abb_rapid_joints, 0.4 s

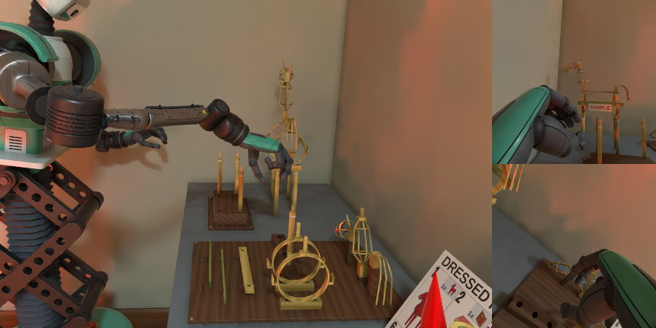R joints 76 50 -79 96 34 -49 57, 647 -184 213, 28 3 -96, 96 10 28, 36, tips 15 22 124, 24 72 125, 6 73 125, -10 40 66, -21 39 59. L joints -51 1 23 131 149 -36 -94, 314 271 196, 79 -50 -35, -57 -38 -73, 13, tips 15 -33 124, 21 -61 125, 4 -61 125, -12 -62 122, -28 -63 109. Torso joints 253. Base. Camera 479 -1209 524, 9 96 -26, 100 -9 4
T_ROB_R: MoveAbsJ [76.3,49.8,-78.8,95.9,34.4,-49.4,56.6], vmax, fine, tool0;
T_ROB_R: g_MoveTo 35.7;
T_ROB_R: Set_thumb [15.0,21.8,123.9];
T_ROB_R: Set_index [23.8,72.3,125.3];
T_ROB_R: Set_middle [6.1,72.7,125.5];
T_ROB_R: Set_ring [-9.6,40.3,65.8];
T_ROB_R: Set_little [-21.3,39.1,59.3];
T_ROB_L: MoveAbsJ [-51.3,0.8,23.5,130.6,149.3,-35.9,-93.6], vmax, fine, tool0;
T_ROB_L: g_MoveTo 13.3;
T_ROB_L: Set_thumb [15.3,-32.8,124.2];
T_ROB_L: Set_index [20.9,-61.0,125.4];
T_ROB_L: Set_middle [4.1,-61.1,125.1];
T_ROB_L: Set_ring [-12.5,-61.6,121.8];
T_ROB_L: Set_little [-27.7,-63.4,109.3];
Set_torso [252.5];
Set_base [0.0,0.0,0.0];

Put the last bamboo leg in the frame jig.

T_ROB_R: MoveAbsJ [76.4,54.8,-79.4,87.6,40.5,-39.9,49.0], vmax, fine, tool0;
T_ROB_R: g_MoveTo 35.2;
T_ROB_R: Set_thumb [15.1,22.0,123.9];
T_ROB_R: Set_index [23.8,72.3,125.2];
T_ROB_R: Set_middle [6.1,73.2,125.5];
T_ROB_R: Set_ring [-9.6,40.3,65.5];
T_ROB_R: Set_little [-21.2,39.2,59.4];
T_ROB_L: MoveAbsJ [-51.4,0.8,23.5,130.9,149.4,-35.8,-93.4], vmax, fine, tool0;
T_ROB_L: g_MoveTo 13.4;
T_ROB_L: Set_thumb [15.4,-32.5,124.3];
T_ROB_L: Set_middle [4.1,-60.9,124.4];
T_ROB_L: Set_ring [-12.5,-60.9,121.8];
Set_torso [251.4];
